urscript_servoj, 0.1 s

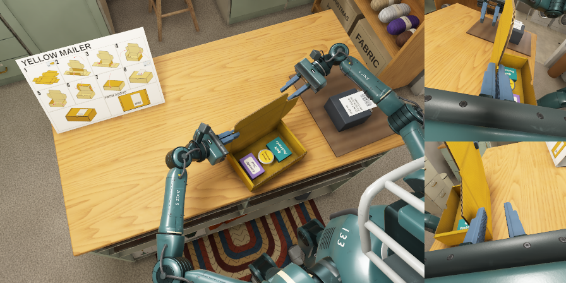R joints 52 39 -39 63 -58 84 -81, 556 -191 162, 0 94 -35, 100 0 0, 30. L joints 62 41 -62 85 -50 58 -68, 518 58 197, 0 -94 -35, -100 0 1, 3. Torso joints 443. Base. Camera 209 344 1139, 32 -21 -92, -55 -84 0
servoj([0.9153, 0.6800, -0.6846, 1.0928, -1.0109, 1.4707, -1.4166]) # right
rq_move(186) # right
servoj([1.0803, 0.7217, -1.0887, 1.4863, -0.8721, 1.0092, -1.1867]) # left
rq_move(249) # left
set_torso([0.443])
set_base([0.000, 0.000, 0.0000])

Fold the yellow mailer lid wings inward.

servoj([0.8430, 0.7419, -0.6640, 1.2311, -0.9910, 1.4253, -1.3781]) # right
servoj([1.0798, 0.7224, -1.0890, 1.4876, -0.8722, 1.0072, -1.1844]) # left
rq_move(255) # left
set_base([0.000, 0.000, -0.0001])
